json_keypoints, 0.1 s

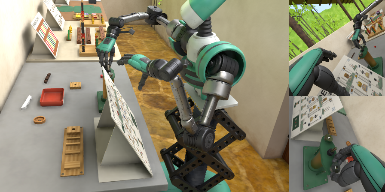R 474 -164 1012, -1 0 -100, 60 80 0, 24, tips 14 27 124, 24 65 125, 6 66 125, -10 42 57, -22 42 52. L 411 206 1118, 31 -52 -80, -41 69 -60, 96, tips 15 12 123, 21 -106 124, 4 -106 125, -13 -107 122, -28 -104 102. Base. Camera 584 1169 1536, -20 -86 -46, -98 19 7
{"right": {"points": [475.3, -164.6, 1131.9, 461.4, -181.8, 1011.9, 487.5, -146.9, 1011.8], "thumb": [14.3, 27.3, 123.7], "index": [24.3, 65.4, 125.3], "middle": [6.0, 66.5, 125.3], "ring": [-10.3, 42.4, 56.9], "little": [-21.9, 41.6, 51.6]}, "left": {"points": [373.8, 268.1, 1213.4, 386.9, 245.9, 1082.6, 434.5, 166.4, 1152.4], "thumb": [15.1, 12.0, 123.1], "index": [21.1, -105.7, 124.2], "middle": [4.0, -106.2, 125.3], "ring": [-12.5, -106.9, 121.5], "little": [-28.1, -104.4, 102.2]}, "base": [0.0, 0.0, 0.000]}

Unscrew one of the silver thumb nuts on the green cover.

{"right": {"points": [474.5, -165.8, 1133.5, 466.3, -176.3, 1013.4, 481.4, -152.5, 1013.6], "thumb": [17.3, 53.3, 114.7], "index": [21.3, 49.6, 120.1], "middle": [5.9, 50.7, 118.2], "ring": [-10.3, 43.4, 55.9], "little": [-21.9, 41.6, 50.6]}, "left": {"points": [373.0, 268.0, 1213.6, 386.2, 245.7, 1082.9, 433.7, 166.2, 1152.6]}}
